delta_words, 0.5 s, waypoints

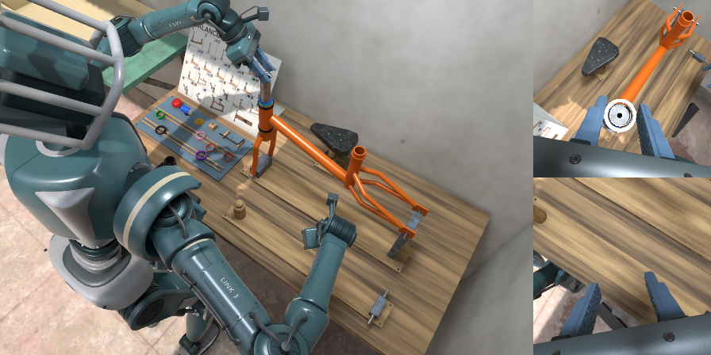R 140 908 436, -5 93 36, 99 0 14, 54. L 1 655 790, 57 81 -12, -21 0 -98, 37. Base. Camera 1106, 0 82 57, 100 0 0

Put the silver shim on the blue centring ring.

R right 0 L down 49 close 6 B500500500
